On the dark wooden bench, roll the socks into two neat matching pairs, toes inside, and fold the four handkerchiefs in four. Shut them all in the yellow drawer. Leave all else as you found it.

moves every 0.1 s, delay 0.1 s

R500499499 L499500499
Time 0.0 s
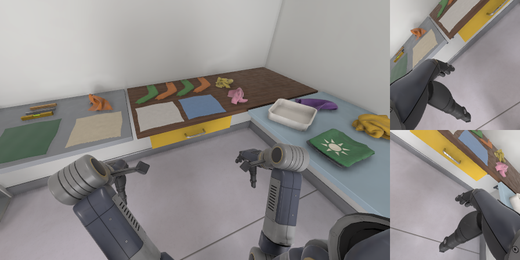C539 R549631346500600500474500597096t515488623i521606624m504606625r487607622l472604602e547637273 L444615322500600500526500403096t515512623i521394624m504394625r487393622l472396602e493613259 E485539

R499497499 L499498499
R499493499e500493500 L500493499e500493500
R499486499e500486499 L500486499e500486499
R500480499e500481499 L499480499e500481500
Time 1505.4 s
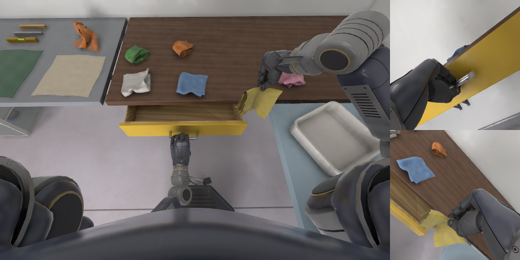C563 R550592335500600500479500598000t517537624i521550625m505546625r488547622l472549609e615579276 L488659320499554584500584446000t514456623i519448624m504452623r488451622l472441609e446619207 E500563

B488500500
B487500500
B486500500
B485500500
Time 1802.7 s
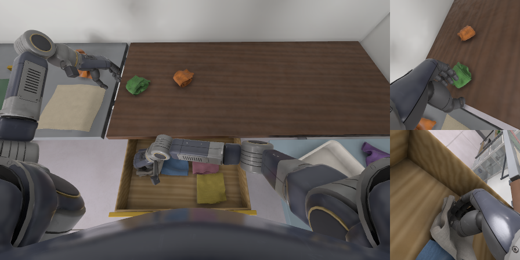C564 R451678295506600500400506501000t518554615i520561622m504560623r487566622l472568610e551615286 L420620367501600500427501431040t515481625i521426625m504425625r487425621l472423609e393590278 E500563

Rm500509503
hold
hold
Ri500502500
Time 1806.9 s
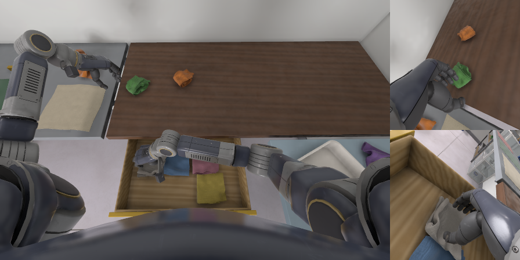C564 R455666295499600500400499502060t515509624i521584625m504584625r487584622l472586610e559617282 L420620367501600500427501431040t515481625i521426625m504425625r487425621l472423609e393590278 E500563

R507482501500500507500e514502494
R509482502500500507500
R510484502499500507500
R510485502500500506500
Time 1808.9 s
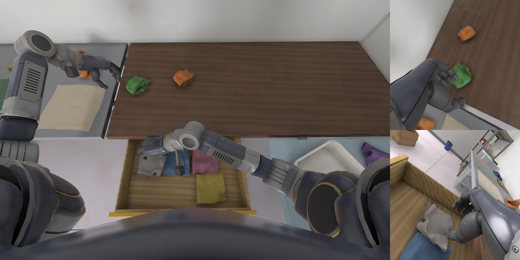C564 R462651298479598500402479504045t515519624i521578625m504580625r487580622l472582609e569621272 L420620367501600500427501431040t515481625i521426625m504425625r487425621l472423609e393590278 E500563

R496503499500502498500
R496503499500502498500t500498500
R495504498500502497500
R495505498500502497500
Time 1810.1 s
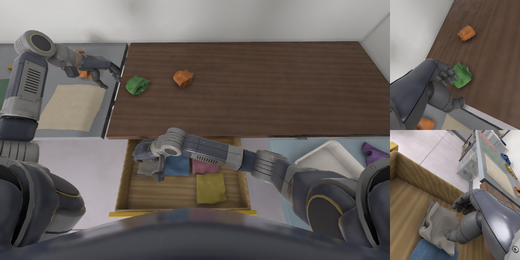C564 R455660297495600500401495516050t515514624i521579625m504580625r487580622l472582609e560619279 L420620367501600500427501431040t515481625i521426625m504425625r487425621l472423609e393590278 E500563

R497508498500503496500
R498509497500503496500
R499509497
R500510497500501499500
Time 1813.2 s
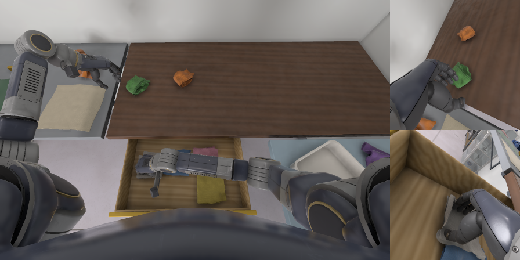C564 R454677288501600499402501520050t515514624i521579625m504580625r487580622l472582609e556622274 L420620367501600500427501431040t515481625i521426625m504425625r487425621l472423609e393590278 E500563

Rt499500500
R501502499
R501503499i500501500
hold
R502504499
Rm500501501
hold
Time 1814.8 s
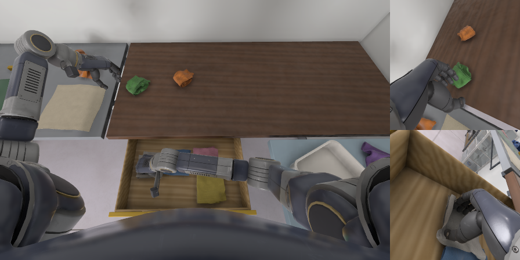C563 R454677289501600499402501520050t515515625i521581626m504580626r487580622l472582609e556622275 L420620368501600500427501431040t515481625i521426625m504425625r487425621l472423609e393590278 E500563

R501489499501500500500i500500499
R501488499i500499500m500499499
R501487499t501499499i499498500
R501486500
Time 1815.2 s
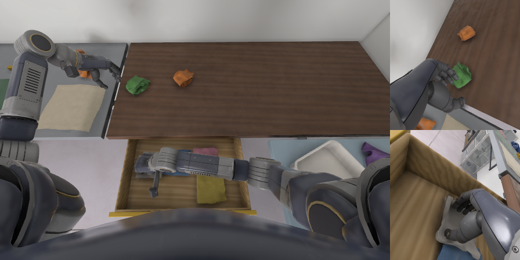C564 R454672288501600500402501520050t515515625i521580625m504580625r487580622l472582609e557621275 L420620367501600500427501431040t515481625i521426625m504425625r487425621l472423609e393590278 E500563

R501485500i500499500
R503484500501499502500
R505484501501498504500
R508483502500497505500
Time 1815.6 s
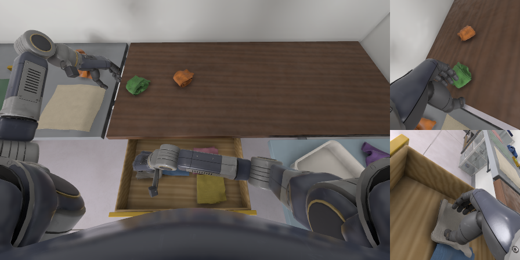C564 R455666289498600501402497518050t515514624i521579625m504580625r487580622l472582609e559622274 L420620367501600500427501431040t515481625i521426625m504425625r487425621l472423609e393590278 E500563

R511482503500497505500
R515483504501496505500
R517483506501496506500e517502489
R519482507501496506500
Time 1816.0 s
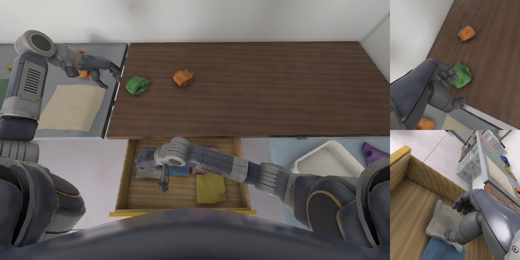C564 R460658291489599502401489513050t515514624i521579625m504580625r487580622l472582609e565623268 L420620367501600500427501431040t515481625i521426625m504425625r487425621l472423609e393590278 E500563

R520482508501497506500
R519483507500497505500
R518484507500497504500
R517485507500499504500
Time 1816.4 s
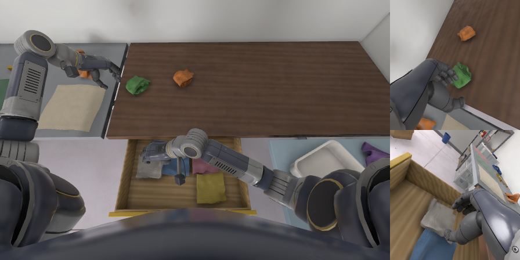C564 R468650295481598502402481508050t515514624i521579625m504580625r487580622l472582609e571624263 L420620367501600500427501431040t515481625i521426625m504425625r487425621l472423609e393590278 E500563

R516486506500500503500
R515487505500500503500
R515488506
R514490506500500502500
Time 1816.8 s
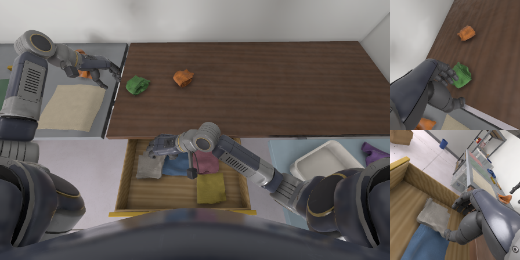C564 R474644298476597502403476508050t515514624i521579625m504580625r487580622l472582609e575623260 L420620367501600500427501431040t515481625i521426625m504425625r487425621l472423609e393590278 E500563

R513491505500500502500
R512492504500500502500
R510493503
R509494503500500501500
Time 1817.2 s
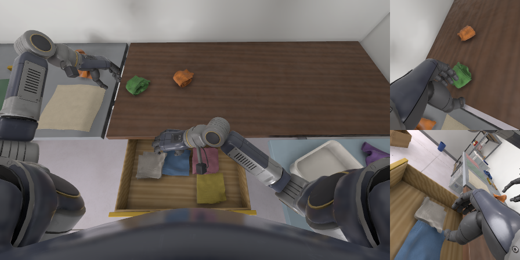C564 R479641300474596502404473508050t515514624i521579625m504580625r487580622l472582609e579622259 L420620367501600500427501431040t515481625i521426625m504425625r487425621l472423609e393590278 E500563

R509494503501500502500
R508495503
R507496503500500501500
R505497501
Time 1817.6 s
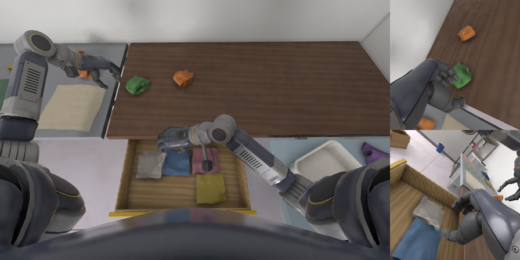C564 R482639302471596503405471508050t515514624i521579625m504580625r487580622l472582609e581622259 L420620367501600500427501431040t515481625i521426625m504425625r487425621l472423609e393590278 E500563

hold
hold
hold
R503498501 L503499501t500508500i500492500m500492500r500492500l500492500
R505496503500501501500 L505500504500499501500t500516500i500484500m500484500r500484500l501487500
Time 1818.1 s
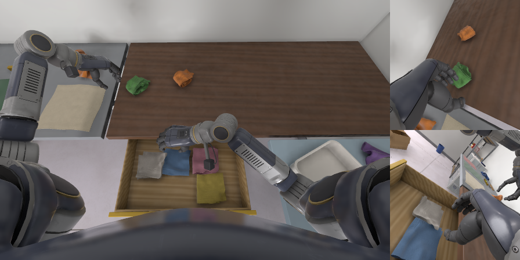C564 R482638302471596503405471508050t515514624i521579625m504580625r487580622l472582609e581622259 L420620368501600500427501431044t515483625i521424625m504423625r487423622l472421610e393590278 E500563

R506494504 L506500506t500523499i500477500m500479500r500480501l501483497
R507493504500502501500 L507500506t500524498i500479500m500476500r500479500l501485495
R508492505500502501500 L508499507500499500500l500489495
R508492506500502501500 L508499507i500493499r500491499l499492496
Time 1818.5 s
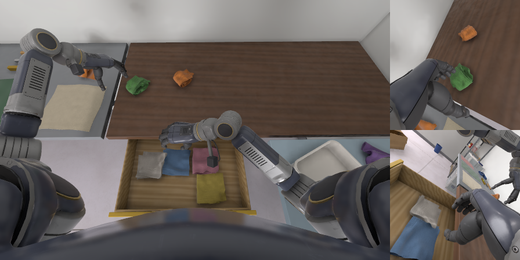C564 R485635304470595503405470510050t515514624i521579625m504580625r487580622l472582609e583621259 L423620371500600500428500430096t515511623i521397625m504396626r487397622l473401605e394589281 E500563

R509492508500502501500 L509500508500499500500l499494497
R510491509500502502500 L510502509
R510489510500503502500 L511502510500499500500
R510489512501503502500 L510502510500498501500
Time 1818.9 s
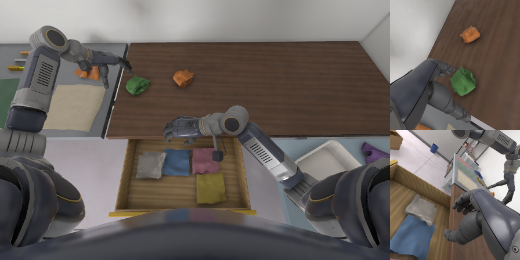C564 R489631309468595505406468514050t515514624i521579625m504580625r487580622l472582609e584620259 L427621375500600499429500429096t515513623i521396625m504394626r487394622l472396602e397589285 E500563

R509489513501503502500 L510502509
R509489515500504502500 L510503508500498500500
R508489516500506501500 L509504508
R507489516500507501500 L509505507
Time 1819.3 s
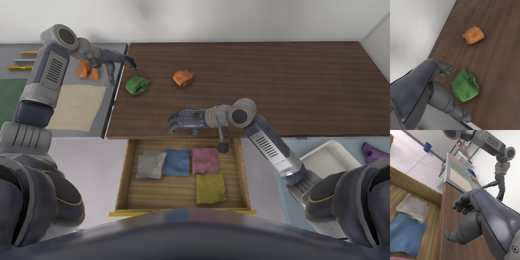C564 R493627316466594507408465520050t515514624i521579625m504580625r487580622l472582609e586619262 L431623379500600499431499427096t515513623i521396625m504394626r487394622l472396602e399588289 E500563

R506489516501507502500 L508505506501499500500
R507490517501508502500 L508505506
R506491517501508501500 L508506505
R505492516500507501500 L506506504e503498505
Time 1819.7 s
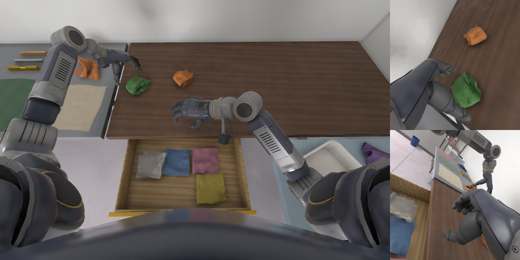C564 R495622324465593512412463530050t515514624i521579625m504580625r487580622l472582609e586618264 L434626382500600500432500427096t515513623i521396625m504394626r487394622l472396602e401589291 E500563

R504492515500506501500 L505506504500499500500
R503493514501506501500 L505505503
R503494513501505501500 L504505502
R502495512500504501500 L503505501
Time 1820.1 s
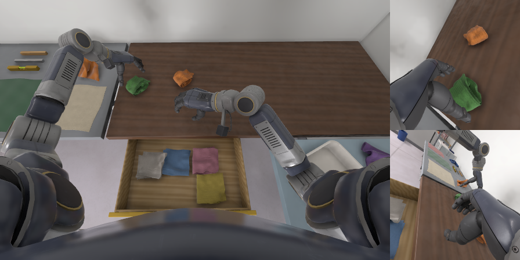C564 R497619330465592515415462537050t515514624i521579625m504580625r487580622l472582609e586617267 L436629384500600499433499426096t515513623i521396625m504394626r487394622l472396602e402589292 E500563

R501496510500504501500 L503504501
R502496509501504500500 L503504500500499500500
R501497507501503500500 L502503500
R501497506500503501500 L502502500
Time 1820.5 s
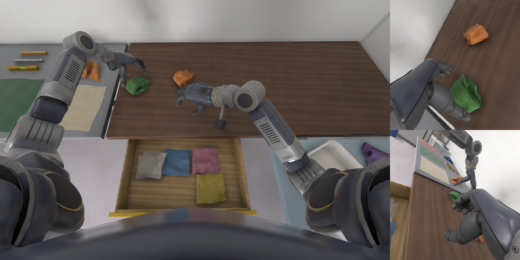C564 R497618335465592517418461541050t515514624i521579625m504580625r487580622l472582609e586616269 L437631385500600499433499425096t515513623i521396625m504394626r487394622l472396602e403589292 E500563

R501498504
hold
hold
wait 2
L500501498
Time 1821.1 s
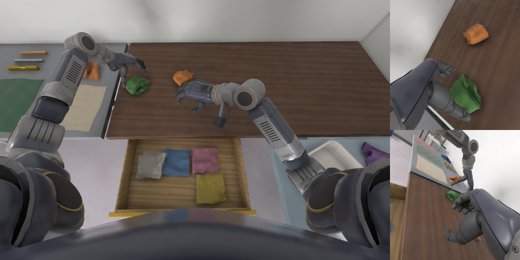C564 R497617336465592518419461543050t515514624i521579625m504580625r487580622l472582609e586616270 L437631385500600499433499425096t515513623i521396625m504394626r487394622l472396602e404590292 E500563

L500503498
L500504499
L501505499
L501506499
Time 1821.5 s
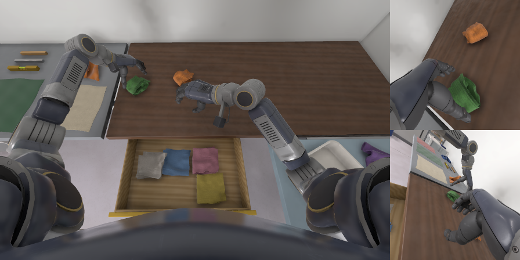C564 R497617336465592518419461543050t515514624i521579625m504580625r487580622l472582609e586616270 L437633385500600499433500425096t515513623i521396625m504394626r487394622l472396602e404591292 E500563

L500507498
L500508498
L500509499
L500510499
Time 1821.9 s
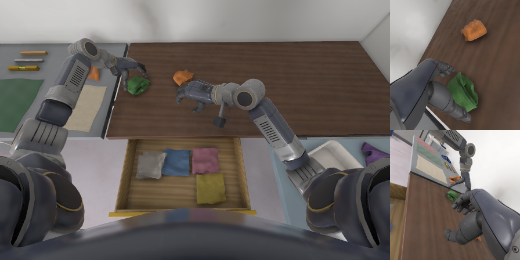C564 R497617336465592518419461543050t515514624i521579625m504580625r487580622l472582609e586616270 L437637385500600499433499425096t515513623i521396625m504394626r487394622l472396602e405592292 E500563

L500510498
L500510498501500500500
L500509499
L500508499
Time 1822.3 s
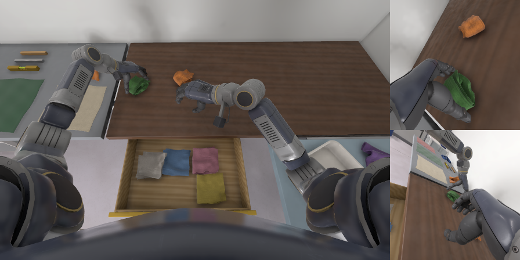C564 R497617336465592518419461543050t515514624i521579625m504580625r487580622l472582609e586616270 L436642384500600500433500425096t515513623i521396625m504394626r487394622l472396602e406594291 E500563

L501507498
L501506498
L500505499
L500504499
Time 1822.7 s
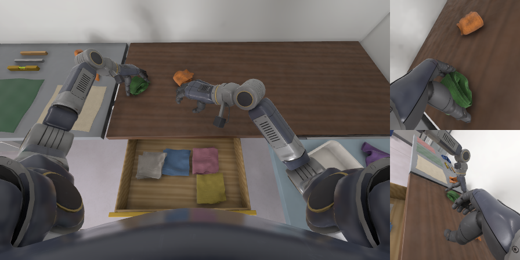C564 R497617336465592518419461543050t515514624i521579625m504580625r487580622l472582609e586616270 L436645384500600500433500425096t515513623i521396625m504394626r487394622l472396602e407596290 E500563

L501503499
hold
L501500499
hold
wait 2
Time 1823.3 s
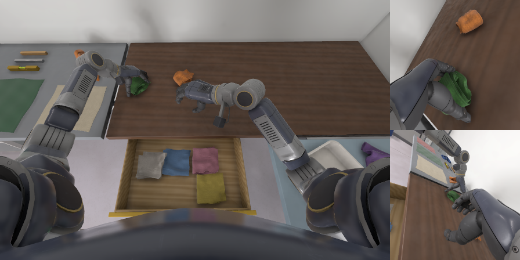C564 R497617336465592518419461543050t515514624i521579625m504580625r487580622l472582609e586616270 L436646384500600500433500425096t515513623i521396625m504394626r487394622l472396602e407596290 E500563

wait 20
Lt500492502i500508501m500508500r500508500l500506503
Lt500488502i500512501m500512500r500512500l500509505
Lt500486501m500511500r500512500
Lt500489500i500505499m500511500r500512500l500506503
Lt500491500i500507499m500512500r500512500l500509503
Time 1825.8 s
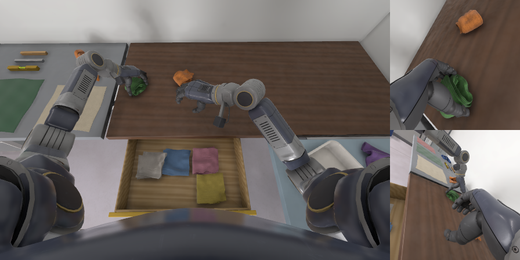C564 R497617336465592518419461543050t515514624i521579625m504580625r487580622l472582609e586616270 L436646384500600500433500425077t515499625i521408626m504405626r487407622l472404607e407596290 E500563

Lt500489500i500509500m500512500r500512500l500510502
Lt500491500i500509500m500505500r500505500
Lt500498500i500503500m500505500r500503500l500505500
Lt500498500i500503500l500504500
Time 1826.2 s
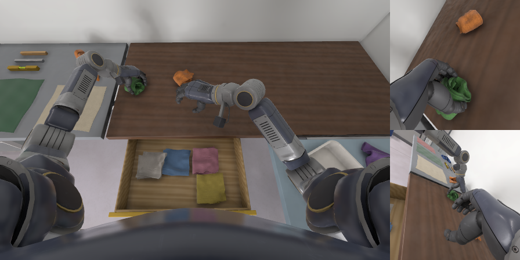C564 R497617336465592518419461543050t515514624i521579625m504580625r487580622l472582609e586616270 L436646384500600500433500425055t515488625i521418626m504417626r487418622l473415609e407596290 E500563

Lt500495499i500503499m500502499r500504500l500505500
Lt501477496i499512498m500506498r500504500l500504500
Lt503463490i499520496m501511497r500505500l500505500
Lt502473492m500511498r500506500l500506500
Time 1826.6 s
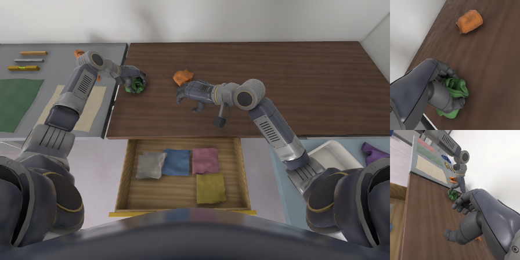C564 R497617336465592518419461543050t515514624i521579625m504580625r487580622l472582609e586616270 L436646384500600500433500425025t516467621i520430624m504425624r487423622l473422609e407596290 E500563

Lt501491498i500508499m500508500r500509500l500508500
Lt499504503i500503501r500509500l500508500
Lt499506503i500502501m500503501r500507500l500507500
Lt499505502m500503500r500506500l500506500
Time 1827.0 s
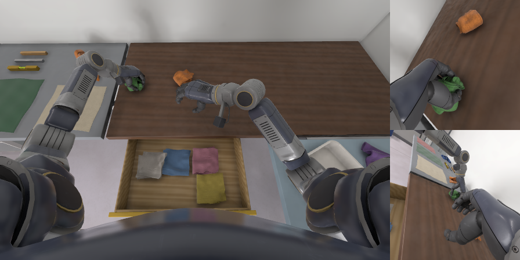C564 R497617336465592518419461543050t515514624i521579625m504580625r487580622l472582609e586616270 L436646384500600500433500425017t516465622i520434625m504432624r487433622l473431609e407596290 E500563

Lt499504501m500503500r500505500
Lt500503501l500503500
Lt500503501i501500500m500501501
hold
Lt499502501r500501500l500501500
hold
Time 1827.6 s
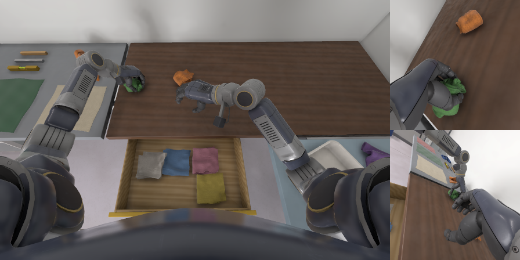C564 R497617336465592518419461543050t515514624i521579625m504580625r487580622l472582609e586616270 L436646384500600500433500425023t515473624i521434625m504434625r487439622l473437609e407596290 E500563

Lr500502500l500501500
Ll500501500
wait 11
L500497499
L500496499
L500494499e497495502
L500493499i500500501
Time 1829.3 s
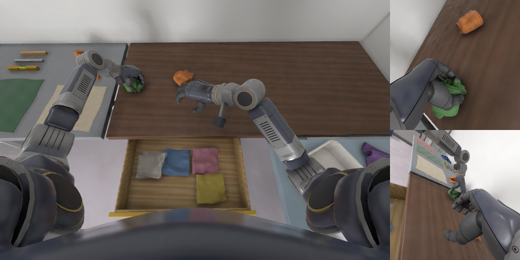C564 R497617336465592518419461543050t515514624i521579625m504580625r487580622l472582609e586616270 L436645384500600500433500425023t515473624i521434625m504434625r487439622l473437609e406595290 E500563

L500491499
L501490499m500501500l500501500
L501490499t500499500i500501500r500501499
L500490499
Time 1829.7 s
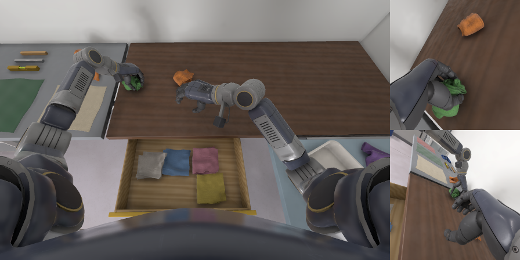C564 R497617336465592518419461543050t515514624i521579625m504580625r487580622l472582609e586616270 L436642384500600500433500425023t515473624i521434626m504435625r487439622l473438609e405594290 E500563

L500491499i500501500m500501500r500501500l500501500
L500492499t500498500i500501500r500501500
L500493499m500501500
L501495500i500501500m500501500r500502500l500501500
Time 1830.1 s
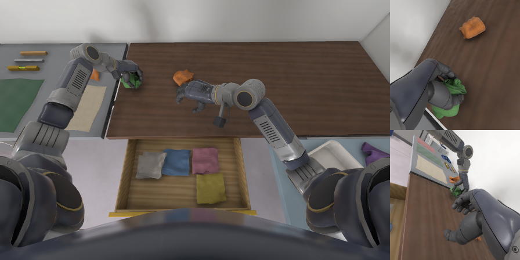C564 R497617336465592518419461543050t515514624i521579625m504580625r487580622l472582609e586616270 L436638384500600500433500425022t515472625i521435626m504435625r487440622l473439609e404593291 E500563

L501497499i500502500
Lt500498500m500502500
Ll500501500
Lr500502500
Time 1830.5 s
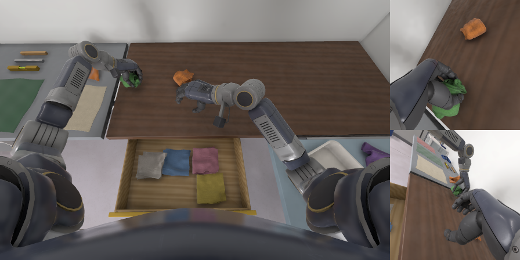C564 R497617336465592518419461543050t515514624i521579625m504580625r487580622l472582609e586616270 L436637384500600500433500425019t515471625i521436626m504437626r487442622l473440609e404593291 E500563

Lt500497499i500502499m500502499l500502500
hold
Lm500501500
hold
L501499499e504503503
Le511510503
Le517515503
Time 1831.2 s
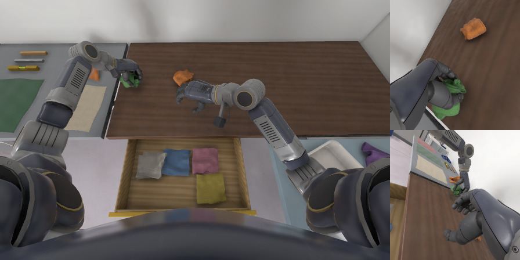C564 R497618336465592518419461543050t515514624i521579625m504580625r487580622l472582609e586616270 L436637384500600500433500426018t515470624i521438625m504438626r487443622l473442609e406595291 E500563

Le519515504
Le520514504
Le525517505
Le523513505
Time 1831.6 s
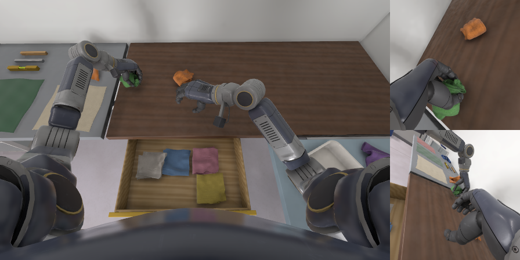C564 R497617336465592518419461543050t515514624i521579625m504580625r487580622l472582609e586616270 L436637384500600500433500425018t515470624i521438625m504438626r487443622l473442609e415601291 E500563

L501499500500500501500e520509506
Le520507506
Le520506506
Le521505506
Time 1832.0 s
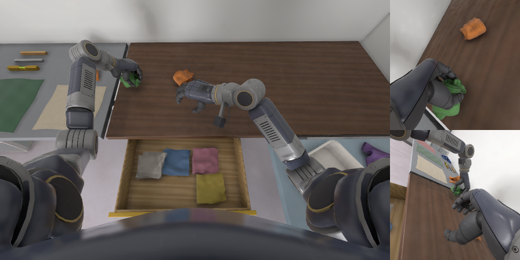C564 R497617336465592518419461543050t515514624i521579625m504580625r487580622l472582609e586616270 L436637384500600500433500425018t515470624i521438625m504438626r487443622l473442609e423605293 E500563

Le521504506
Le520503507
Le520502507
Le520501507
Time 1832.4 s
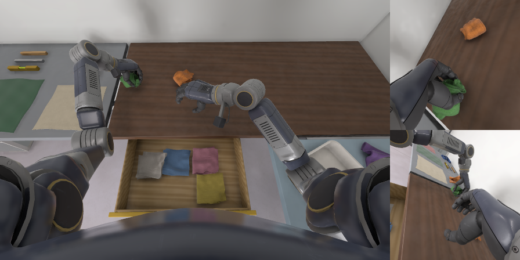C564 R497618336465592518419461543050t515514624i521579625m504580625r487580622l472582609e586617270 L436638384500600500433500425018t515470624i521438625m504438626r487443622l473442609e433607295 E500563

Le519499508
R504498499 L501496498
R509496499e506497499 L501492498
R512495500501501500500e507497499 L500489498
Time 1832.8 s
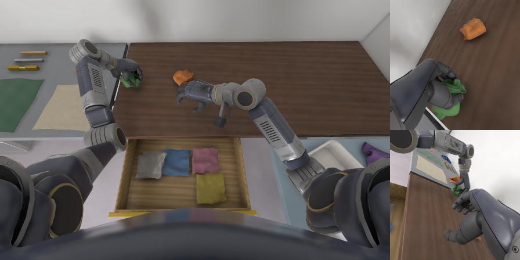C564 R498617336465592518419461543050t515514624i521579625m504580625r487580622l472582609e587616269 L436636384499600500433500425018t515470624i521438625m504438626r487443622l473442609e438607297 E500563

R512495500e506498498 L501488498
R512495500500501499500e504498498 L502488498
R513495501e504498498 L502488498
R513495501500501500500e505498498 L502488497
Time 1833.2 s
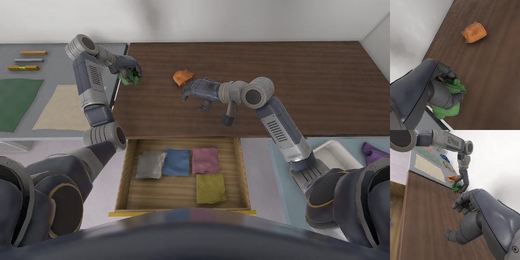C564 R504615337466592519419461544050t515514624i521579625m504580625r487580622l472582609e589615268 L437631384499600500433500425018t515470624i521438625m504438626r487443622l473442609e437606298 E500563

R513494501 L502488496
R513494500500501500500 L503488496
R514494500 L503488496
R514494501500501500500 L503488495
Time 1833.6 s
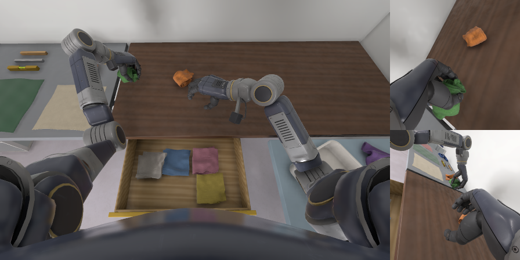C564 R509613337466592519420461545050t515514624i521579625m504580625r487580622l472582609e591615266 L438627383499600500433500425018t515470624i521438625m504438626r487443622l473442609e437606298 E500563

R513494501 L504490494
R513495501500501499500 L504492494
R513496501 L504494494
R512496501501501500500 L505496493500502500500
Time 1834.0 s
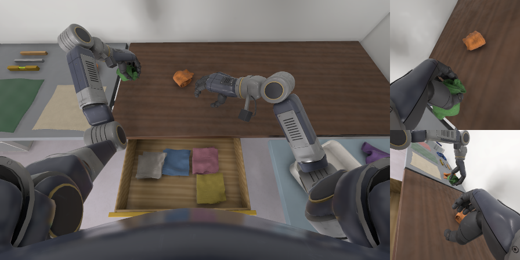C564 R515610338467592520420461546050t515514624i521579625m504580625r487580622l472582609e593614265 L439623380499600500433500425018t515470624i521438625m504438626r487443622l473442609e438606298 E500563

R512497501 L506498491500503500500
R512497501500501500500 L507499490500504500500
R513497502 L508500488500504500500
R513496503 L510499485499504499500
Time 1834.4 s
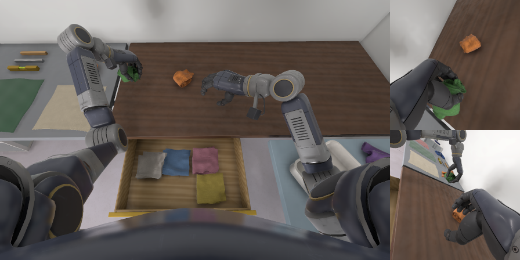C564 R521609339467592521421461547050t515514624i521579625m504580625r487580622l472582609e594614264 L442622377499600500430500429018t515470624i521438625m504438626r487443622l473442609e439608296 E500563

R514496503 L511499482500505499500
R514497502500501500500 L513500479500505500500
R514497503 L514499477500505500500
R514497503e508495500 L516499474500505500500
